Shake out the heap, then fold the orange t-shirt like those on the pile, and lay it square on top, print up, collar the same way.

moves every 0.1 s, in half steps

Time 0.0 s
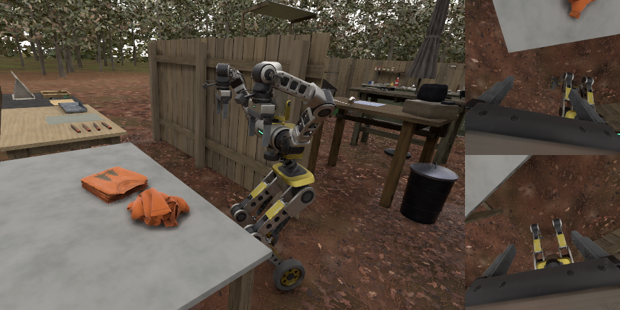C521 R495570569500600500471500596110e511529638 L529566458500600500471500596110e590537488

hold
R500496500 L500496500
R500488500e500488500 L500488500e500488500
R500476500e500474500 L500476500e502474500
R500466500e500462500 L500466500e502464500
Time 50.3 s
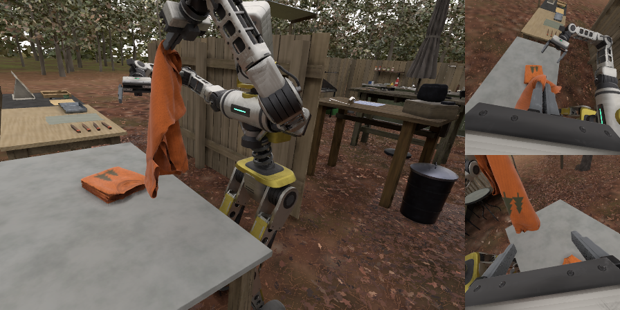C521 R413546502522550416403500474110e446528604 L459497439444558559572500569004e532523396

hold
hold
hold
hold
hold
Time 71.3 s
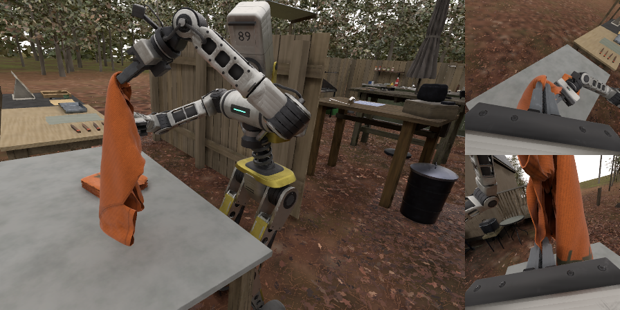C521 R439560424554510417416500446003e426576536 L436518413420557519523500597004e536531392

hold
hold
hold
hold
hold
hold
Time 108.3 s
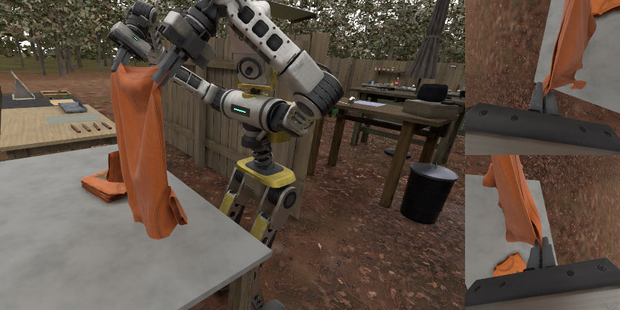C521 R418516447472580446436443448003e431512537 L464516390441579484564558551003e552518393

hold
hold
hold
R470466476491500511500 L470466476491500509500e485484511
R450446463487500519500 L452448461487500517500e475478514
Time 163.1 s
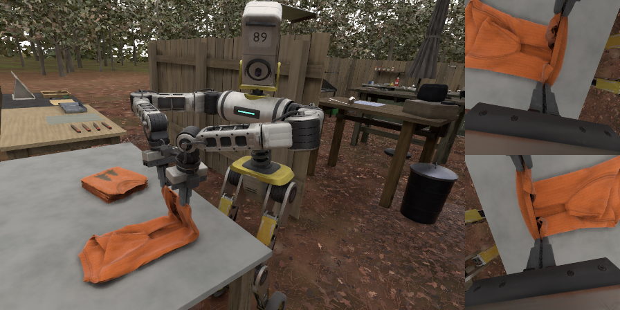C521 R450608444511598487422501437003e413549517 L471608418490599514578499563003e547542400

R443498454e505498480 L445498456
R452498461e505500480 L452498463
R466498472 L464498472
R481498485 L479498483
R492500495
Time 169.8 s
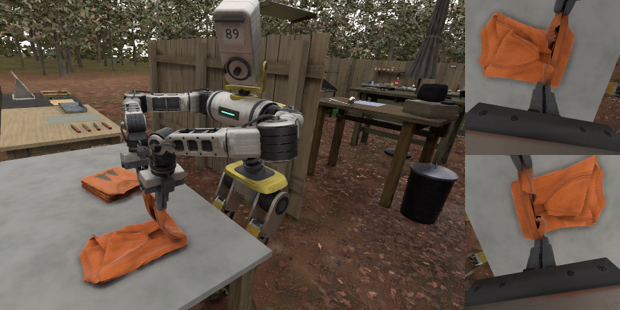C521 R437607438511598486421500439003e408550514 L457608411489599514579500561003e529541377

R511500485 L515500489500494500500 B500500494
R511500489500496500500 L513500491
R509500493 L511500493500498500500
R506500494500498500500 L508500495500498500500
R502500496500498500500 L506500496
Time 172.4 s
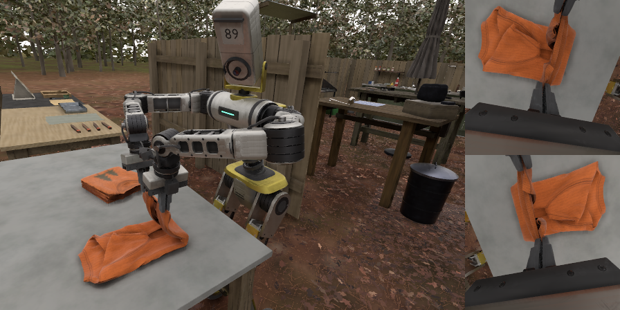C521 R438608435511598487422500437003e409550511 L459608409489598513578500563003e532541375

R466516472498500502500 L466516472498500502500
R458520465498500502500 L458520465498500504500
R454520463498500504500 L454520463498500504500
R454520463496500504500 L454520465498500504500
R458524467496500504500 L458522467496500504500
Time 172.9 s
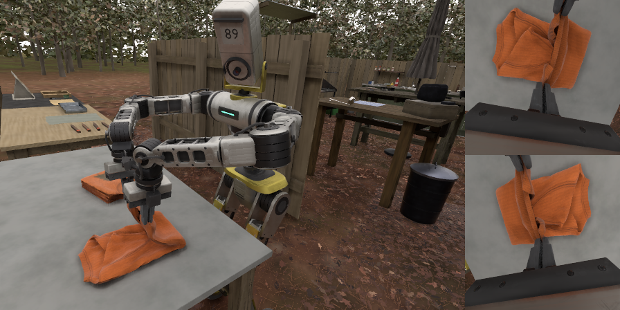C521 R427613426509598485422497437003e412554505 L448613400487598512578503563003e525545377

R460524469498500504500 L462524467e473512510
R462524469498500504500 L462524469498500504500e475510510
R464524470496500504500 L464524472498500504500e475512510
R466526474496500506500 L466526472496500504500
R466526474496500506500 L466526472496498504500
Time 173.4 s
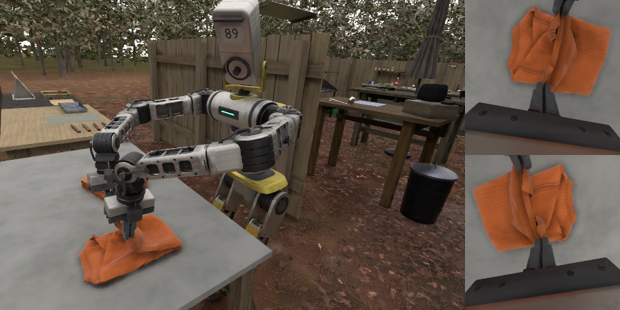C521 R417620418505598482423493437003e415557499 L438620391484598509578507562003e517549380

R468528474 L468528474496498506500
R470528476498500504500 L470528476
R472526476496500506500 L471526478498500504500
R473526480496500506500 L473524480496500504500
R477524482 L477524482496500504500
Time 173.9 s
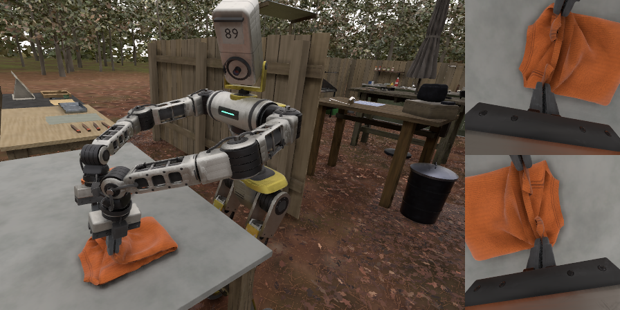C521 R409627411502598479423488437003e420562493 L430627385481598506577511563003e511555384

R479522483498500504500 L479524483496500504500
R481522483496500504500 L481524483498500504500
R481522485496502504500 L481522485498500504500
R483522487498502504500 L485522487498500504500
R487520489498500504500 L487520489496500504500
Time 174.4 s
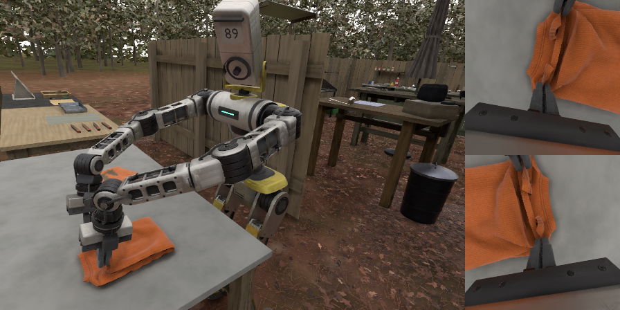C521 R404633407499597477423485438003e425565487 L425633381478597504577515562003e506560388

R491516491 L489516491
R492510493498500504500 L492510495498500502500
L496504498
R498502500
hold
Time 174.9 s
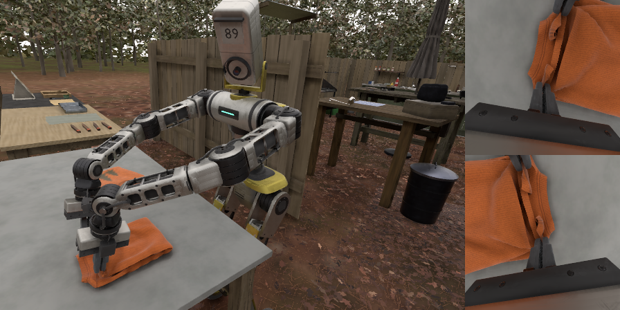C521 R402636406497597476423482438003e427567486 L423636379476597502576517562003e505561389

hold
R500506500 L500508498500500502500
R500512500498500502515 L498512498498500504515
R498510498 L498510498
L500504500
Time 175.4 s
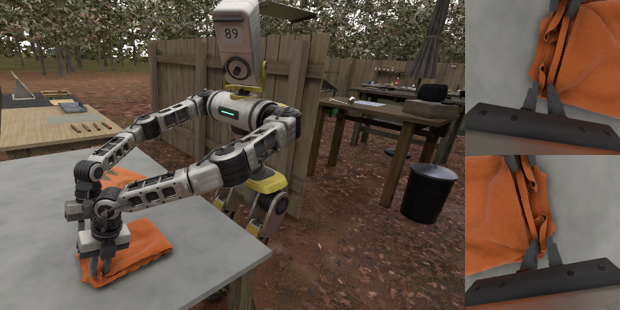C521 R402637405496597475424481438018e427568486 L423637379475597501576519562018e505562389

hold
hold
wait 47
R494500496498500502500 L494500496498500502500
R489500491496500506500 L489498491496500506500
R485498487493500508500 L483498487493500508500
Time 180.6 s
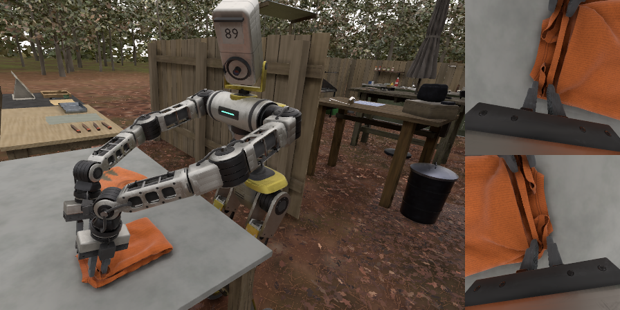C521 R401637405495596473424479439018e427568485 L422637378473596500576522561018e505563389

R483496485493500510500 L483498485493500510500
R487494489492504505500 L487496489497496508500e498494500
R492492495492508499500 L494492496504492506500
R496488502495512492500 L498486498508488505500
R500482504495514486500 L502482496514486503500
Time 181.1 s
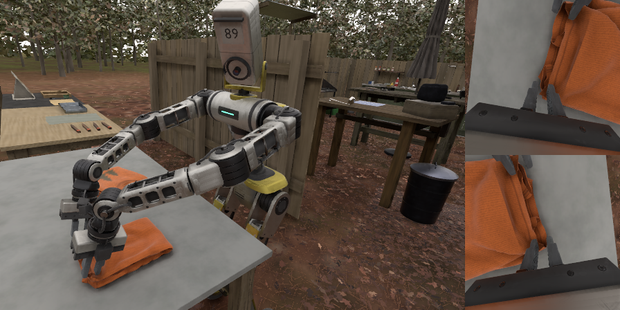C521 R398635402492594468421474444018e426567486 L419636376467594498571526566018e505562389

R500478506495516484500e483486515 L504478494518484501500
R499478508495516484505 L506476496518484501505
R499480510497516484500 L506478496516484501500
R501480510497516484511 L506480496516484499507
R501482510495518484500 L506484498518482499500
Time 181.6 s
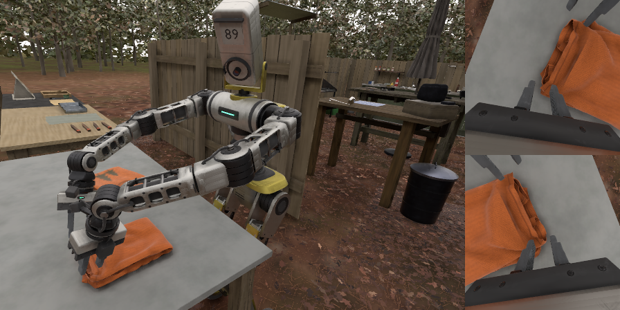C521 R398630405501594465410485458030e422565491 L421630375465593508560515579030e508561387

R503484510495518484508 L508484499518482499508
R505486512497516484500 L512484501516484499500
R505486512497516484508 L512484501516484501508
R505486512495516482500 L512486503518484501500
R503486512495516484504 L514488501516484499504
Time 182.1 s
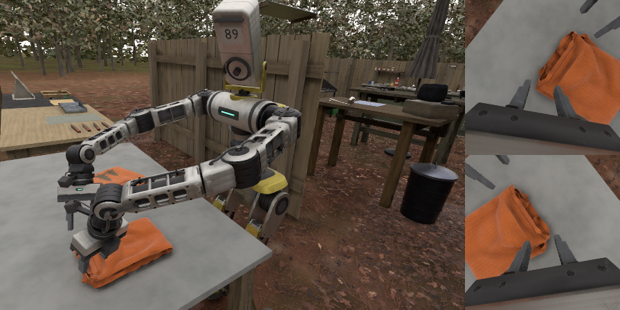C521 R399625408509591460404498474046e418565497 L424625375463591517546502589046e512560384

R503490512497514488500 L510490503514486499500
R503492508499510490500 L508492501510490501500
R502496504
L502498500
L500500500500500500500
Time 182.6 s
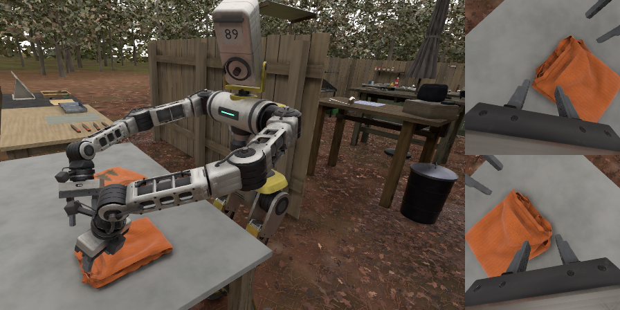C521 R400624410513590458402505481050e416565500 L426624375462590521539495592050e515560382

hold
R502500500 L500500500
R514496499500500504500 L510496499496504502500
R528494498499500510497 L522492497490508505497e533484480
R544488495501498516500 L534488498485514507500e550478475
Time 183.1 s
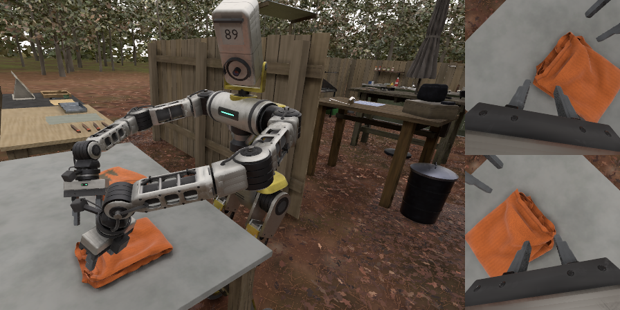C521 R404623409508590458402500481047e415564502 L429623375460590518543501590047e518559380

R557486494503496520500 L544484501481518509500
R563482494502498524500e496470498 L548482499479520511500
R565482494500498524500e499468492 L550484499479520511500
R563482494501496522500 L548482499479520511500
R563486494503498522497 L550484499479520509497
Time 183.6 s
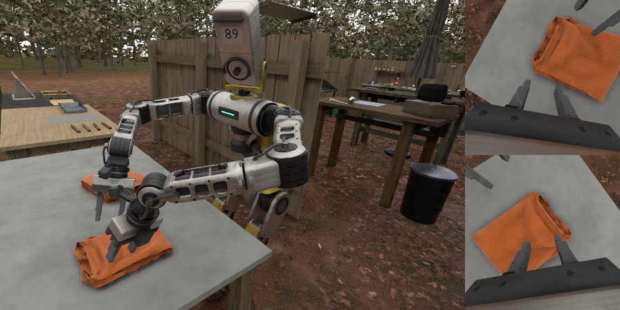C521 R421618408490591459405479478047e414557501 L442618375454588508557522579046e536554374

R563484494503498522500 L548482499479518511500
R563482494503498522500 L548482499479518511500
R563482494503498522500 L548484499479520509500
R565482492502496524497 L548484499479520509497
R565482494502496524500 L548482499479520511500
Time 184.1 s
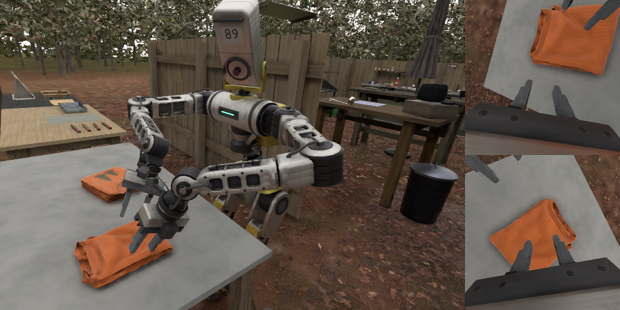C521 R438613406471587460412459475041e419552491 L455613375447584500567542561041e553551373

R563480494501498522500e535476452 L548482499479520511500
R563482494503498522500 L548482501479518511500
R563482492503498522497 L548482501479518511497
R565482494502498524500 L548482501479520509500
R563482494503498522500 L546482501479520509500
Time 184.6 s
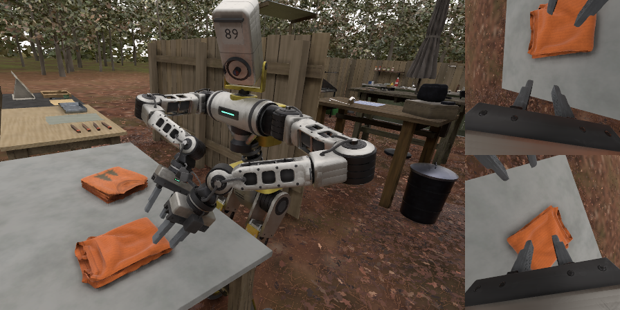C521 R455608405453579461424441473038e431547478 L468608375438578494571559538038e571550376

R551484493501498518500 L536486500483516509500
R534488496501498512500 L526490500490510505500
R518494499502498506500 L512496501494506502500
R506500500500500502500 L504498500
hold
